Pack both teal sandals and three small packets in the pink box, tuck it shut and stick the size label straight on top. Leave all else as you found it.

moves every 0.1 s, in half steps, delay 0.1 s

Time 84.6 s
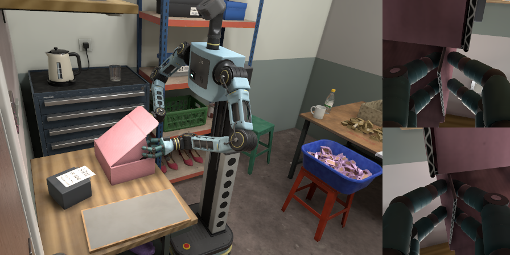C527 R427672573427508432568494427000t519495630i519509631m481508631r481495630e459632677 L458672522407507463537507407004t519510631i519489631m481489631r481509630e563636498

L569490536496500499500t499530497r500526500
L584478549486500498500t500515500i500487500r500514501
Rt499516492m500474484r500518490 L583464559469498493500t500503501
L558446575443496488500
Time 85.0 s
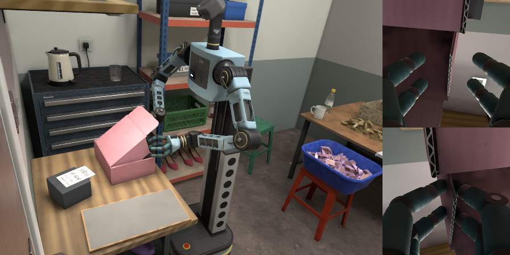C527 R427672573427508432567494426000t519495630i519509631m481508631r481495630e459632677 L468671527407507463537504407057t519540630i519467631m481467631r481536630e568635498

L529430587418492483500t500496501m500499500r500499500
L508418598401488476500e479552567
L496414601390484471500
L490410595386482468500
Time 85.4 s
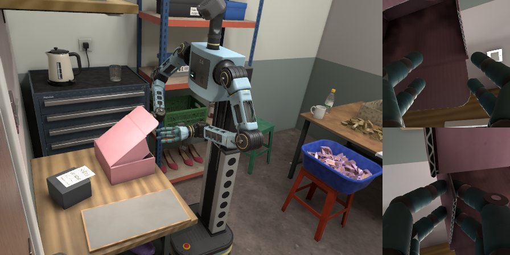C527 R427672573427508432567494426000t518495631i519509631m481508631r481495630e459632677 L475658543410499457539456419054t519535631i519465631m481465631r481536631e568642509

L484406587385478465500
L477402568389476465500
L467400549395474466500
L460398532411476469500
